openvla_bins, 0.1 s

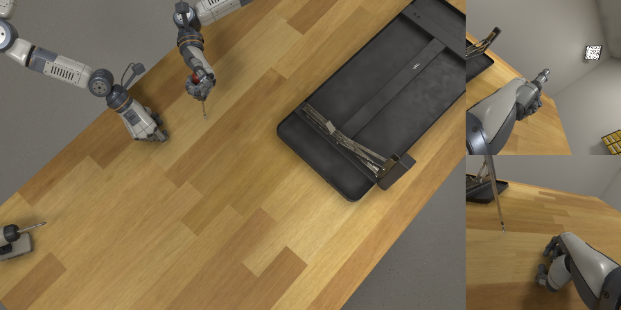R -196 -75 1308, 45 17 88, 42 83 -38, 9, tips 18 30 106, 18 64 108, 6 43 74, -10 40 66, -22 39 59. L -113 -127 1055, -47 85 -25, -88 -43 19, 0, tips 66 -95 80, 22 -36 65, 5 -33 66, -12 -32 67, -28 -38 70. Camera 1205, -3 -33 -94

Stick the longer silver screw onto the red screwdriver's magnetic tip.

128 128 128 128 128 128 26 128 128 128 128 128 128 128 128 128 128 128 128 128 128 128 128 128 128 128 128 128 0 128 128 128 128 128 128 128 128 128 128 128 128 128 128 128
